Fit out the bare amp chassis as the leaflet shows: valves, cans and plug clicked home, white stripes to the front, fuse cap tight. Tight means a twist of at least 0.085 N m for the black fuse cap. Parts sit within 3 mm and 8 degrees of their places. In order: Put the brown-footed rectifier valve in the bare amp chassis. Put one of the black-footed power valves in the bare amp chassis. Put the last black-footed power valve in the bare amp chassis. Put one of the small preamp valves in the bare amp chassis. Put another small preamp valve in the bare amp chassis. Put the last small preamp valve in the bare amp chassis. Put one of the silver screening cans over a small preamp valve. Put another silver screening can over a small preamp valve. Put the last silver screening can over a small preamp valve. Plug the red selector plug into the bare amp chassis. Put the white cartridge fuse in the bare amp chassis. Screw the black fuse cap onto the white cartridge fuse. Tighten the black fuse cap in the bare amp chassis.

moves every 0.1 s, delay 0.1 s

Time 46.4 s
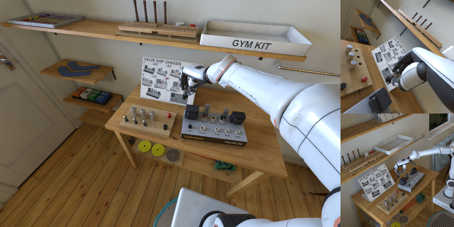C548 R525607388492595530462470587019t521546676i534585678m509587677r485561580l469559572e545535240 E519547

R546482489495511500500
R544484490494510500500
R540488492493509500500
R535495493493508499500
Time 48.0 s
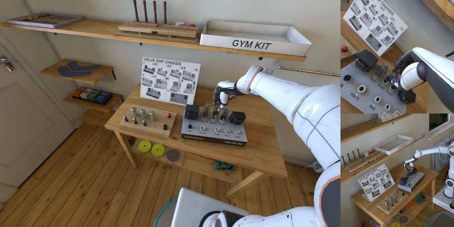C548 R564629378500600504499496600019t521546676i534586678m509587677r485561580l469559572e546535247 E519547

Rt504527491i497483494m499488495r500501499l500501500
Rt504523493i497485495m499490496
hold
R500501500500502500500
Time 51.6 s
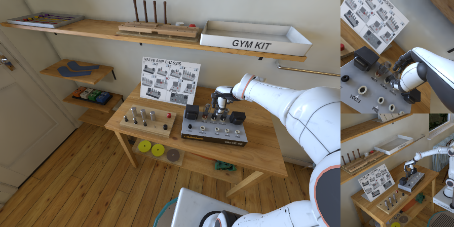C548 R564635379499600504504496600040t521536677i534596679m509598678r486559584l469557576e546535249 E519547

Rr500500505
R500500499r500500503l501500502
Rr500500503l500500502
Rl500500502
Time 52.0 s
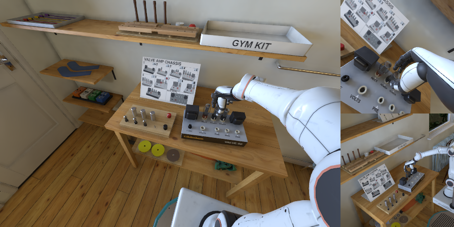C548 R563635379499600504504496600040t521536677i534597679m509597678r486558590l470556581e546535249 E519547

Rr500499502l500500503
R501500499r500499502
R501498499
R500490499
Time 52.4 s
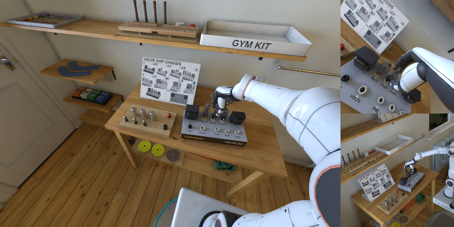C548 R564635379499600504504496600040t521536677i534597679m509597678r486557593l469556584e546535249 E519547

R500481499
R499475499
R497474499500499501500t500503500i500495500m500497500
R491477500501498501500t500505500i500494500m500495500
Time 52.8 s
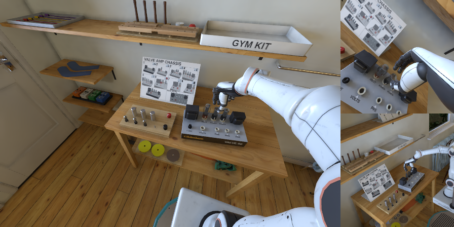C548 R563625379499600505504495600038t521536677i534596679m509596678r486557594l469556584e545535246 E519547

R485483500502497501500t500505500m500495500
R475487500503495501500t500504499i499497499m500498499
R467490499503494501500t501510498i499495498m500495498r500500497l501500497
R459494499504493501500t500501500i500500499m500499500r500500501l501500500
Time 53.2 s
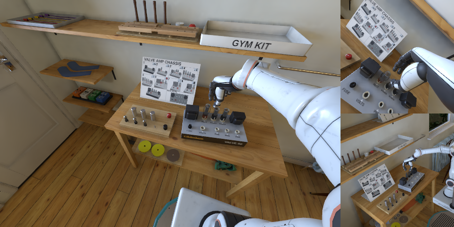C548 R552620379498600508497492600026t522543676i533589678m509591677r486557593l469556584e544535242 E519547

R453497499506491502500m500500501r500500501
R451501499506490502500i501503501
R450502500507489502500i500501501
R450504500507488502500
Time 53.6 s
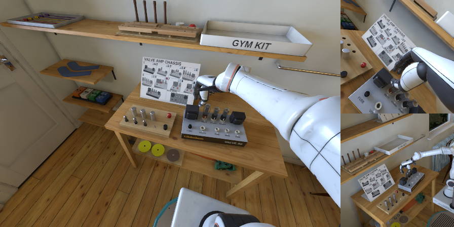C548 R528619380494598518480481596027t521542676i534591678m509591678r486557594l470556584e545535238 E519547

R450506499506488502500
R449507499506487502500
R449507500505487501500
R449508500504487500500
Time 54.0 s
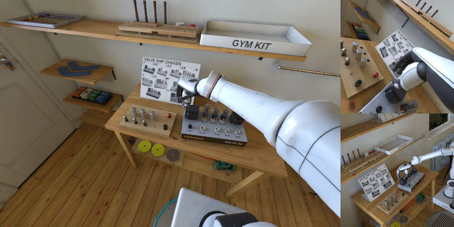C548 R508622380491597523464475590027t521542676i534591678m509591678r486557594l470556584e545535241 E519547

R449508500503486500500
R449508500502486500500
R449508501501486499500
R449508501500486499500
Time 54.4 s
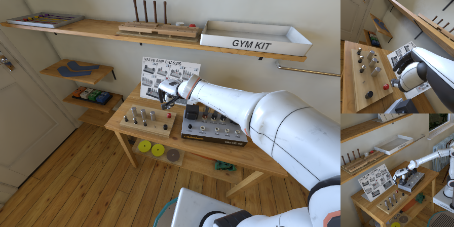C548 R485626380489597524445474580027t521542676i534591678m509591678r486557594l470556584e543535250 E519547

R450509502499487499500
R450509502498487499500
R450509502497487498500
R450510502497488499500
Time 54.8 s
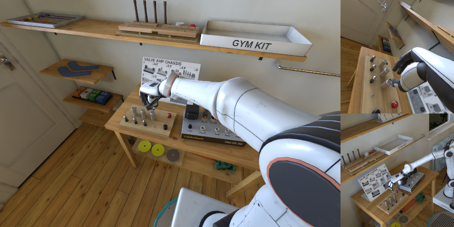C548 R463631381490598518430480568027t521542676i534591678m509591678r486557594l470556584e537537262 E519547

R450511502496489499500
R451513502496490499500
R452514502496490499500
R458515501497492500500
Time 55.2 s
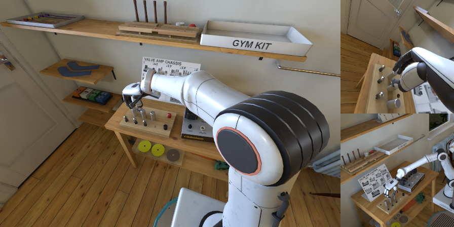C548 R441637381491599510419487557027t521542676i534591678m509591678r486557594l470556584e526543276 E519547

R466515501498494501500
R474515501498495501500
R481516501498497501500
R490516500499498501500
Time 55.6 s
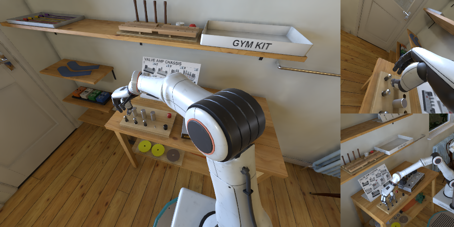C548 R429644381492600505414490551027t521542676i534591678m509591678r486557594l470556584e519549284 E519547

R497513500
R500507500
hold
R501500499
